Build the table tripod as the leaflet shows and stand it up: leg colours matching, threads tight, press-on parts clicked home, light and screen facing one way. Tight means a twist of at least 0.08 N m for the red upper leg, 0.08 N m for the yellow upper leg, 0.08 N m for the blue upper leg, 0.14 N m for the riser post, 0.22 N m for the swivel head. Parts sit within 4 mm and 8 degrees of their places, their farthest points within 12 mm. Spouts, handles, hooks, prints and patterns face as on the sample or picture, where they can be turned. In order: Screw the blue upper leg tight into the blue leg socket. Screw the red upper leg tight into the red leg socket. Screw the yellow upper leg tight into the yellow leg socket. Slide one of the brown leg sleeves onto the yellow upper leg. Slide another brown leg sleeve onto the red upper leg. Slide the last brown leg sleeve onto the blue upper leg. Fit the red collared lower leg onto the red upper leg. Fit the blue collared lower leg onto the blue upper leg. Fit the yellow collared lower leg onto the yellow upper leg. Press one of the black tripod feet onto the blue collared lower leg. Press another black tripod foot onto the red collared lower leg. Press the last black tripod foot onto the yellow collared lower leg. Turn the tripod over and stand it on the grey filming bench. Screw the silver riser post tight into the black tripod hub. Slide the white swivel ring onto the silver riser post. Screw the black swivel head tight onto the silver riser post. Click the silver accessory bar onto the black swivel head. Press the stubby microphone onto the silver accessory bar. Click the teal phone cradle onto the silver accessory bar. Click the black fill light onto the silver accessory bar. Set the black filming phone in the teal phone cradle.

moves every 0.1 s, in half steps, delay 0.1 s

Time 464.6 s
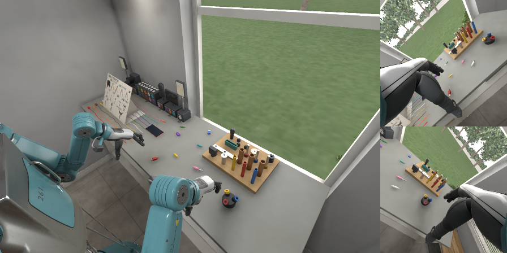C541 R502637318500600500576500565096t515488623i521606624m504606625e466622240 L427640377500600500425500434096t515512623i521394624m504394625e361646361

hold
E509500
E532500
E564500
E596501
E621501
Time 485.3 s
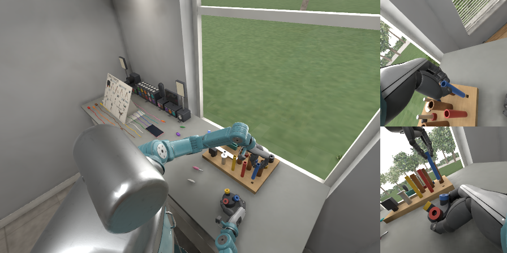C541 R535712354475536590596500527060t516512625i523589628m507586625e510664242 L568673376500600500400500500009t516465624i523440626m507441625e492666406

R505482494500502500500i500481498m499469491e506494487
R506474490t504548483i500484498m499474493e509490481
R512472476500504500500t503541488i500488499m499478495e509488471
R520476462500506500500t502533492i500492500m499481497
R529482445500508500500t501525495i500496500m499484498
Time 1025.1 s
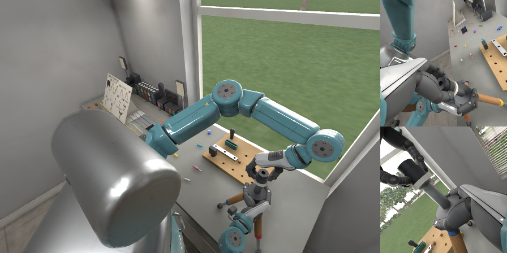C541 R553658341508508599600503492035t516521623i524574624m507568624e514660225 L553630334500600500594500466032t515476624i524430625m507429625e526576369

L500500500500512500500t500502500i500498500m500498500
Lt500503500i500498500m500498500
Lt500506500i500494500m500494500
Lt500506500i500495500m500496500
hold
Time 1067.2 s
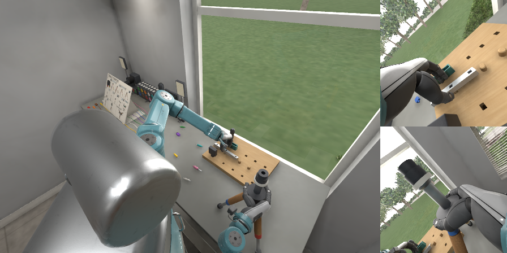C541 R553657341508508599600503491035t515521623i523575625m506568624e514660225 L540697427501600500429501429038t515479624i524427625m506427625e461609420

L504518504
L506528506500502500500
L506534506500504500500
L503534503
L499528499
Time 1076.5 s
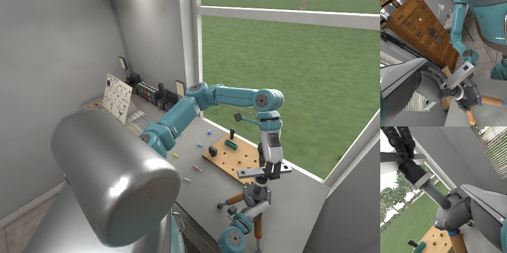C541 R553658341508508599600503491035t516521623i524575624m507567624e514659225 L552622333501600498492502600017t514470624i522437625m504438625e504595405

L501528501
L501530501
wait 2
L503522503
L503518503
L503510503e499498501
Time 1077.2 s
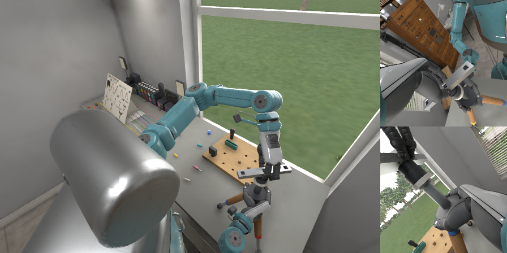C541 R553658341508508599600503492035t516521623i524575624m507567624e514659225 L552623333502600498492502600017t514470624i522438624m504438624e504595406

L503502503e499494501
L503498503e500496497
L501496501e499494499
L501496501e499498501
Le500500500
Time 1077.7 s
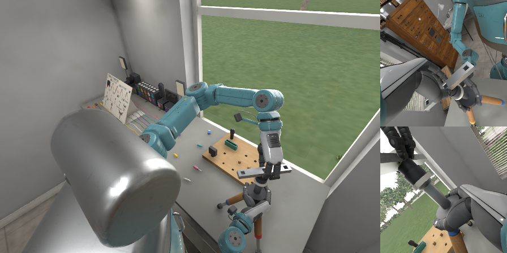C541 R553658341508508599600503492035t516521623i524575624m507567624e514659225 L552622333501600499492501600017t514470624i522438625m504438624e504594405

L501496501
hold
Lt503471489i499514495m501514494
Lt501490498i500505499m501505499
Lt500501500i500499500m500499500
Lt500501500i500499500
Lt500501499i499498499m499498499
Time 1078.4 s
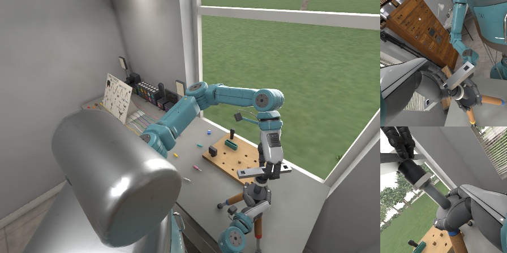C541 R553657341508508599600503492035t516521623i524575624m507567624e514659225 L552622333501600499492501600020t515472624i522437625m505437625e504594405

Lt500502499m499498499
L500502500t500506500i500495500m500495500
Lt500508501i501491501m501492501
Lt500505501i502493501m502494501
Lm502496500
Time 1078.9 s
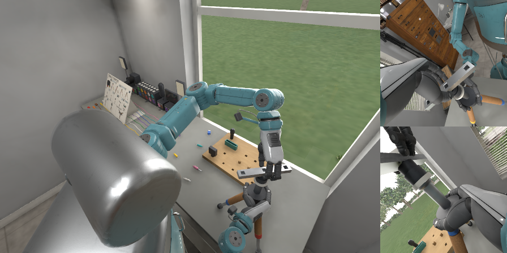C541 R553658341508508599600503492035t516521623i524575624m507567624e514659225 L553622333501600499492501600032t515478624i522430625m504431625e504594405

hold
hold
hold
L499494501
L499484504
L500470511
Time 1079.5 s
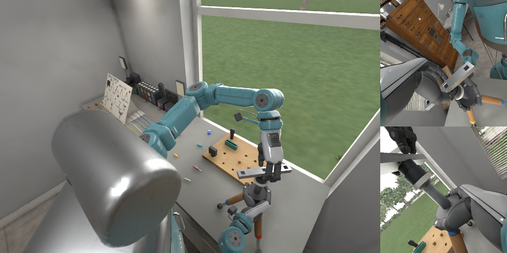C541 R553658341508508599600503492035t516521623i524575624m507567624e514659225 L552622333501600499492501600038t515480625i523427625m506427625e504594405

L498458521499498501500t501502500i501498500m500498500
L495448538499496501500t501503500i501497500m500497500
L492446555500492500500t500503500
L491456573500482500500
L489472586500472500500e446500530
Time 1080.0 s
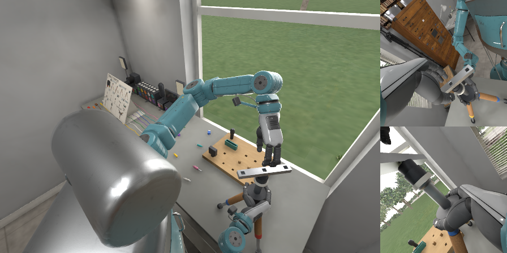C541 R553658341508508599600503492035t516521623i524575624m507567624e514659225 L551610341501600498489502599043t515482625i524424625m506424625e501591407

L487496596500462500500e432510536
L486518597503452500500e420524539
Ri500491499m499494497 L486540595503444500500
L485558590501438499500
L486570586500436497500
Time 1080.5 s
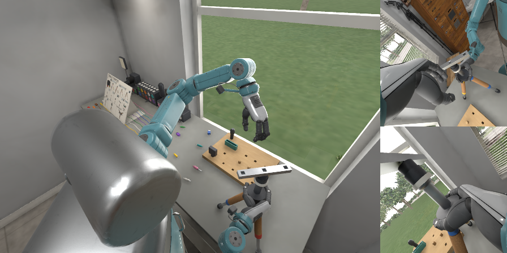C541 R553658341508508599600503492035t516521623i524575624m507567624e514659225 L548611366501600499452501588044t515483625i524424625m506424625e482596416

L489576580501436499500
Rt498514498i500490499 L492580578501436499500
L493582576500436497500
Rt498515498 L495584575500436497500e431524498
L496584573500438497500e445522495
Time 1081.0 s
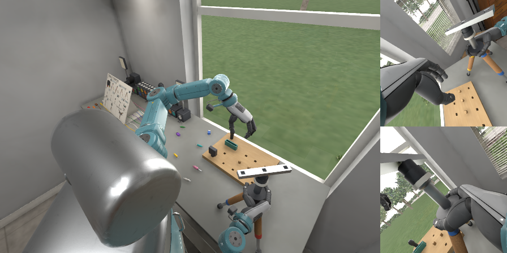C541 R553658341508508599600503492034t516521623i525574624m506567624e514659225 L545632388503600501410502544044t515483625i524424625m506424625e458606420

Rt499514498i499491499 L498584575500440497500e456514495
L500582578501440499500e469506497
L503580578501442499500e486502500
Rt498513498i499492499m500495498 L506580581499444499500e500502503
L510574585499446499500e514498503
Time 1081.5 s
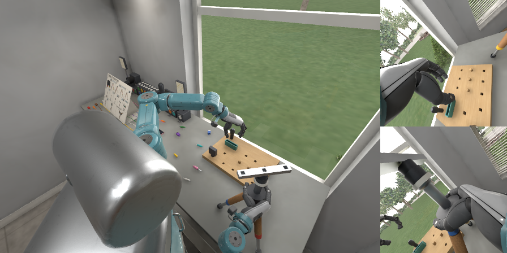C541 R553658341508508599600503492035t516521623i524574624m506567624e515660225 L545654409504600503401504489044t515483625i524424625m506424625e447609418

L514570589499450499500e525498506
Ri500491499 L519562594500454500500e537500506
L521554596499458501500
L526542598499462501500
L530534599499468501500
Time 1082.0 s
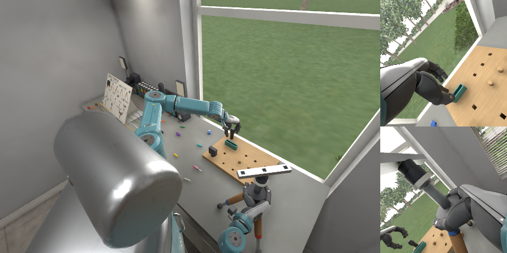C541 R553658341508508599600503492035t516521623i524574624m506567624e515660225 L548671431503600502413504450044t515483625i524424625m506424625e455609419

L530526591497476503500
L526522578497484503500e562494498
L522518560499490501500
L516514543501492501500
L511512523
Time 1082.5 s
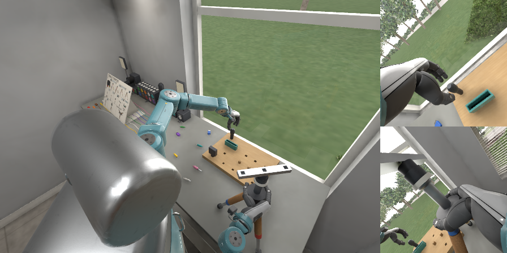C541 R553658341508508599600503492034t516521623i525574624m506567624e514659225 L554679456500600500428500431044t515483625i524424625m506424625e470608419

L507510510
L503506503
hold
hold
L500508500
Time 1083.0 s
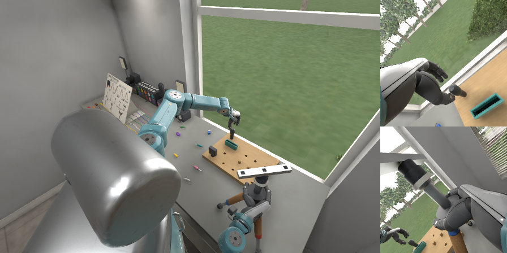C541 R553658341508508599600503492034t516521623i525574624m506567624e514659225 L556681459500600500429500430044t515483625i524424625m506424625e474609419

L500516500499500499500
L501528499
L501536499
L503536500
L500534500499498501500t500496500i500503500m500502500
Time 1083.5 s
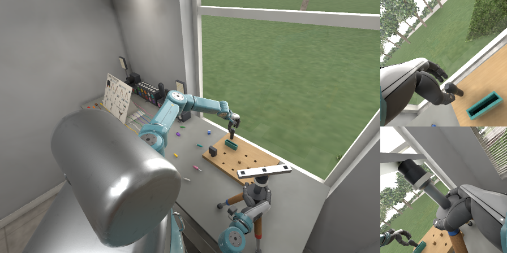C541 R553658341508508599600503492034t516521623i525574624m506567624e514659225 L556688459500600500429500430044t515483625i524424625m506424625e476610418

L501524499t500494500i500505500m500504500e516500496
L500512500500500500500t500494500i500505500m500504500e510496499
Lt500495500i500505500m500504500
Rt499513498i499491500 L500502500t500495500i500505500m500504500
Lt500496500i500505500m500504500
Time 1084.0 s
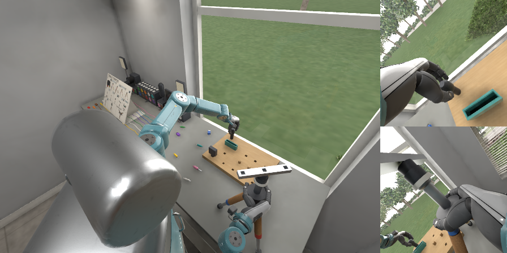C541 R553658341508508599600503492034t516521623i525574624m507567624e514660225 L556692459500600499429499429031t515476625i524430625m506429625e479610417

Lt500495500i500505500m500504501
Lt500495500i500506500m500504501
Lt500500499i499501500m500505500
L500498500t500495499i499502499m500502499
L500494500t501489497i499505498m500503498
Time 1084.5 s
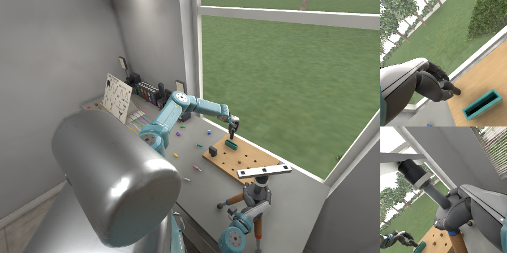C541 R553658341508508599600503492035t516521623i524575625m507567624e514660225 L556692459500600499429500429025t515474625i524435626m506434626e479610417

Rt499514498 L500484500t502484496i499507498m500505498
L500472500t501488497i499506499m500504498
L500466500t501488497m500505498
L500464500
L500470500t501487497i499507498m500506498
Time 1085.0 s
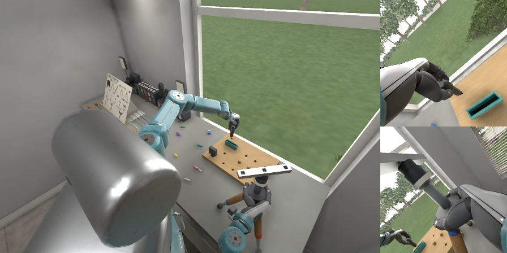C541 R553658341508508599600503492035t516521623i524575625m507567624e514660225 L556687459500600499429500429023t515472624i524435626m506433625e477609418

L500480500t501486496i499508498
L501490501t501484495i499509497m500507497
hold
L500500500
Lt502484496i498508498
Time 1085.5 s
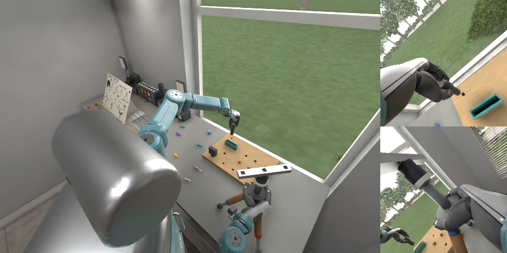C541 R553658341508508599600503492035t516521623i524575625m507567624e514660225 L556682459500600499429499429022t515472624i524436625m507433625e475608418

L500498497
L497494491
L493488482
Ri498489498m500496499 L489476469500502497500
L485466453
L478456437499504499500
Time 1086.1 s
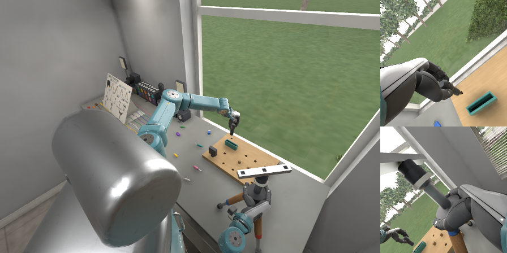C541 R553658341508508599600503492035t516521623i524575625m507567624e514660225 L555679454501600499429500430022t515471624i524435626m507433625e470608419

L476448426499506499500
L474440419500508497500
Rt499513498i500491499 L474438416500510497500
L476434415499514499500
L477434416499520499500
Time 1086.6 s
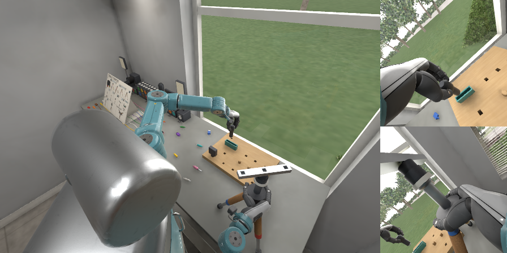C541 R553658341508508599600503492034t516521623i523574624m507567624e514660225 L549667437503600500426502433022t515471624i524435626m507433625e455608419

L477432416499524499500e466508494
L478430418500528500500e476512495
L480430419500534500500
L481428421500538500500
L483426419500544500500
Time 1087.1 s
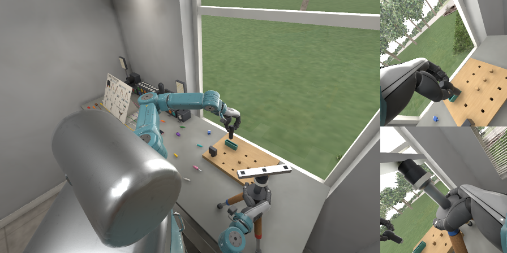C541 R553658341508508599600503492035t516521623i524574624m507567624e514660225 L542646413505600500412505453022t515471624i524435626m507433625e447610418

L486428419500550500500
L490428418500556500500
L491426416501560501500
L493428415501564501500
L493430415501568501500
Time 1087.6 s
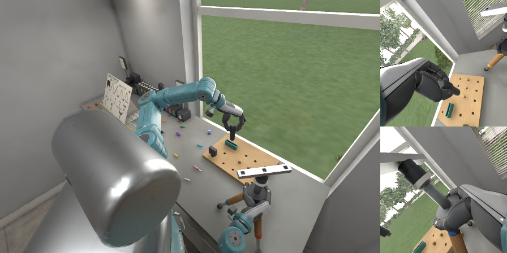C541 R553658341508508599600503492035t516521623i524574624m507567624e514660225 L538627391505600499400505498022t515471624i524435626m507433625e451608419

L493432412501570501500
L496434409501572501500
L497440405500574503500
L497444405500574503500
L497448402500572503500e584450480
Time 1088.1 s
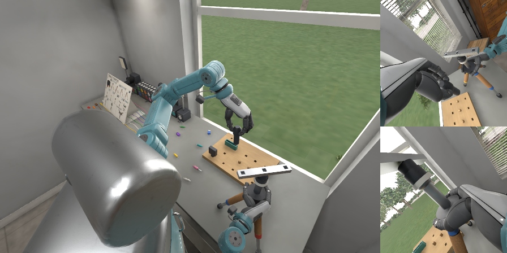C541 R553658341508508599600503492035t516521623i524574624m507567624e514660225 L536609367503600499419503559022t515471624i524435626m507433625e468601419

L497452402500568503500
L496460404501564504500
L496470409501558504500
L498482424500548503500
L498496441500538503500
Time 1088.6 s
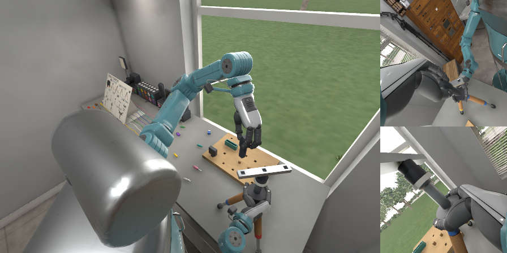C541 R553658341508508599600503492035t516521623i524574624m507567624e514659225 L535597342499600500469500595021t515471624i524437625m507433625e492588411

L498506460499526501500
L499512476499514501500
L500514489500506500500
L500512497
hold
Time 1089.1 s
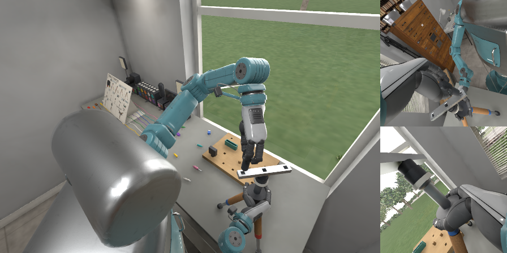C541 R553658341508508599600503492035t516521623i524574624m507567624e514659225 L535598332498600500490500599020t515470624i524438625m507433625e501586406

Li500505498m499509497
hold
hold
L500502500500498500500
L499506501500494500500
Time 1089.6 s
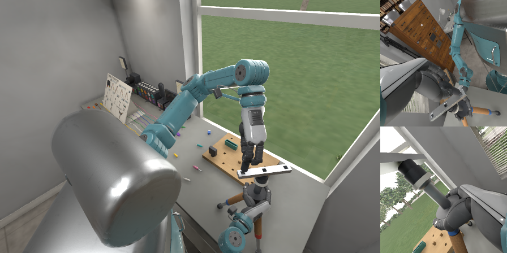C541 R553658341508508599600503492035t516521623i524574624m507567624e514659225 L535599331498600500490500600020t516470624i524438625m506433625e501586406

L497508500500492500500
L497508500500492500500
L497506500
L499504501
L500504500
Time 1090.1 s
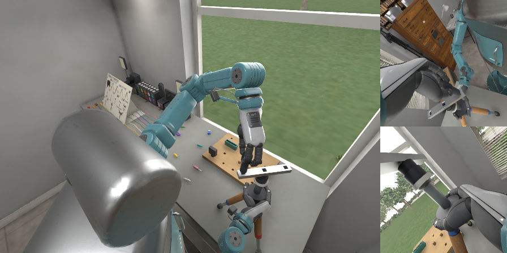C541 R553658341508508599600503492035t516521623i524574624m507567624e514659225 L534601331498600500485500599020t516470624i524438625m506433625e499587407

L500506500
L500508500500498500500
hold
L500502500
hold
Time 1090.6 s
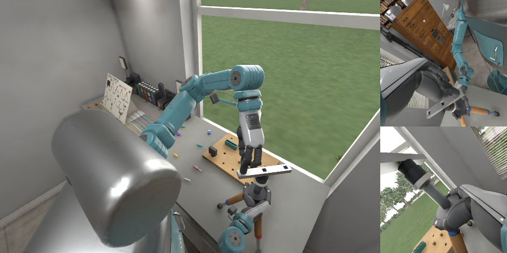C541 R553658341508508599600503492035t516521623i524574624m507567624e514659225 L534603331498600500484500599020t516470624i524438625m506433625e498588408

hold
L500502500
L500504500
L500506500499502499500
Rt499512498i499492499 L499508501t500489497i499503499m500507498
Lt500496499i500501500m500502499e496498501
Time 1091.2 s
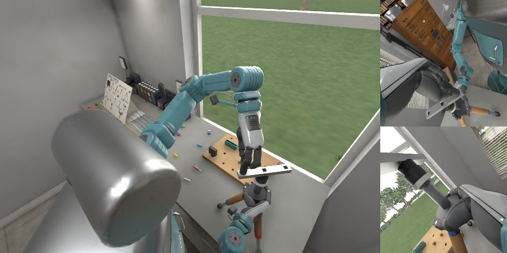C541 R553658341508508599600503492035t516521623i524574624m507567624e514659225 L534604331499600499484500599020t516470624i524438625m506433625e498588408

L500502500t500501500i500499500m500499500
Lt500501500i500499500m500499500
Lt500502500i500498500m500498500
Lt500502500i500497500m500498500
Rt498513498i499491499 Lt500507500i500493500m500494500
Li500493500m500495500
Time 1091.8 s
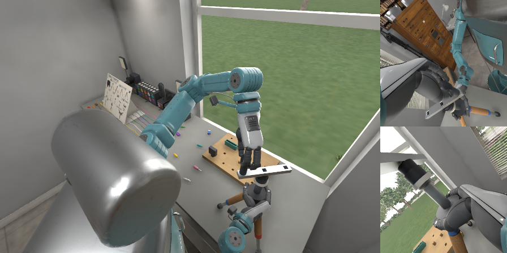C541 R553658341508508599600503492034t516521623i524574624m507567624e514659225 L534604332499600499485501599025t515473624i525435625m506430625e498588408

Lm501498500
Li499497500m501501500
hold
Lm500501500
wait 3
L503498500501504499500
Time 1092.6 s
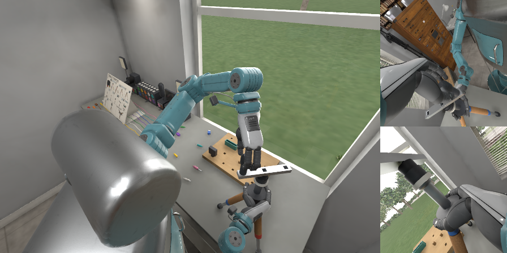C541 R553658341508508599600503492034t516521623i524574624m507567624e514659225 L534604332499600499485500599037t515479624i524428625m506427625e498588408

L506498500503506500500
L507498499503506500500
L506498500500506500500
L504498501
hold
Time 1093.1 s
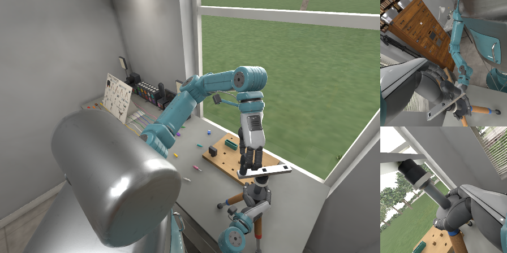C541 R553658341508508599600503492034t516521623i524574624m507567624e514659225 L535604332499600500490500599037t515479624i524428625m506427625e499588407

hold
Lt500497500i500501500m500503500
Lt500495500i500503500m500505500
Lt500495500m500505500
Lt500495500i500503500m500505500
Lt500496500i500503500m500505500
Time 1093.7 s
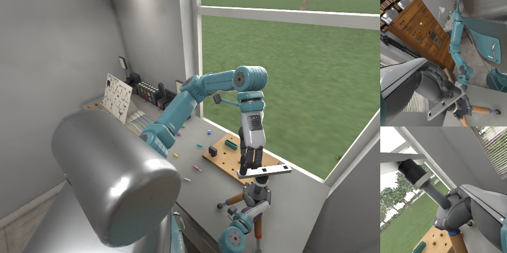C541 R553658341508508599600503492034t516521623i524574624m507567624e514659225 L535604332499600500490499599028t516475624i524430625m506432625e499588407

Lt500496500i500503501m500505500
Lt499501500i500503501m500499500
Li500504500
Lt500492498i500503499m500504498
Lt502478493i499508497m499511496
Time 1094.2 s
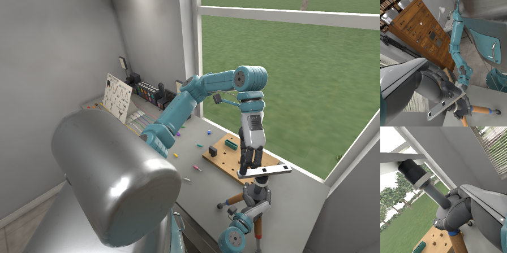C541 R553658341508508599600503492034t516521623i524574624m507567624e514659225 L535604332499600500490500599026t515475625i524434626m506433625e499588407

Lt503476493i499509497m499512496
Lt503475492i498511497m499512496
Lt503475491i498512496m500513495
Lt502475491i498513496
hold
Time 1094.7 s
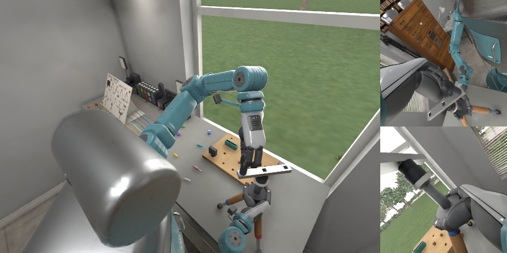C541 R553658341508508599600503492034t516521623i524574624m507567624e514659225 L535604332499600500490500599022t516471624i524434625m506435625e499588407

hold
L500502500
L500506500
L500512500
L501518501t503472489i498514495m499514494
Ri500492500 L501524501t503469488i498516495m499516494
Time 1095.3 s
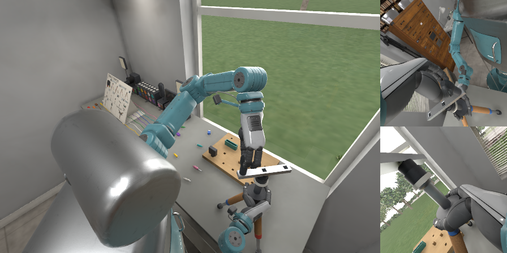C541 R553658341508508599600503492034t516521623i524574624m507567624e514659225 L535604332500600500489500599021t516471624i524434625m506435625e499588407

L501526501t504465485i498517494m499517493
L501528501
hold
hold
L504522501
L503518500
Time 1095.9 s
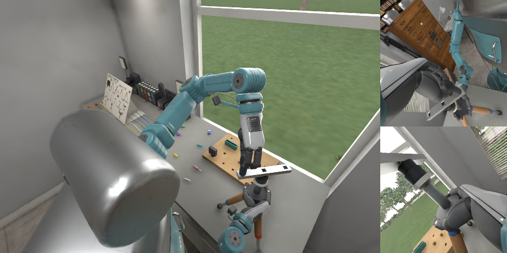C541 R552658341508508599600503492035t516521623i524576625m507568624e514659225 L535605331500600500489500599021t516471624i524434625m506436624e499589408

L501510501
L501502501
L500498500
L500496500
L500496500
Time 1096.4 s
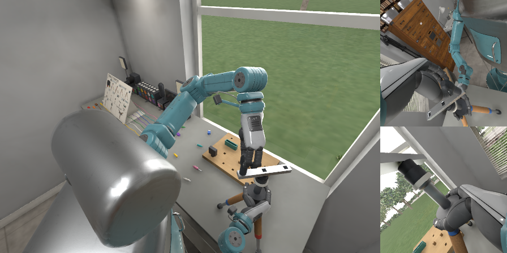C541 R553658341508508599600503492035t516521623i524575625m507568624e514660225 L535604332499600500489500599021t516471624i525434625m506436625e500588407

hold
Rt498512499
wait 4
Rt499512498i499492499m499497499 L499494499
hold
hold
Rt499512498i499491499m500496498 Lt503473490i498512496m500513494
Rt499513498i499490499 Lt501490498i499504499m500505499
Rt499514498 L499496501t500501500i500499500m500499500
Rm500495499 Lt500501500i500499500
Rt499515498 L500498500t500501500i500498500m500498500
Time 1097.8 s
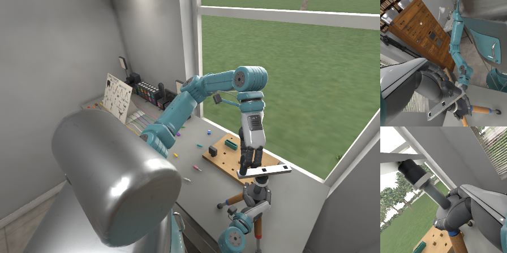C541 R553657341508508599600503492035t516521623i524575624m506567624e514659225 L535604332499600500490500599025t515473625i525433625m506434626e500588407

Lt500501500i500498500m500498500
Lt500506499i500494500m500495499
Rt499512498i499492499m500496498 Lt500511499i500490500m500491499
Lt500508500i499493500m500492500
Rt498510499m499497499 Li499497500
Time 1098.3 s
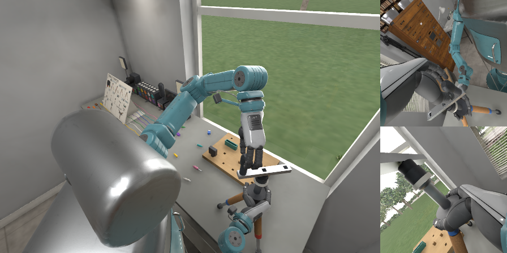C541 R553658341508508599600503491035t516521623i524575624m507567624e514659225 L535603332499600500490500599040t515481624i525425625m506427625e500588407

Rt498511499
Rt499512498i500491499m500496498 Lt500499500
Rt499513498m500496498 L500498500t500499500
L500492500
L501482501e499484496
Rt499513498 L503468503
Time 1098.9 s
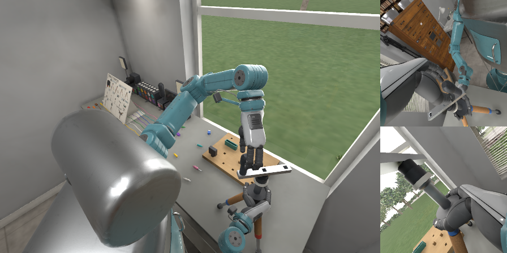C541 R553658341508508599600503492035t516521623i524574624m506567624e514659225 L535602332499600500490499599044t515483624i524424625m506424625e500588407

L501456507499500499500t500497500i500502500m500503500
L501452521496496499500t500495500i500504500m500505500
Ri499491499 L504458538496492499500i500504500
L505476557496484499500t500496499i500501500m500502499
L506496572496474501500t501486497i499506499m500506498
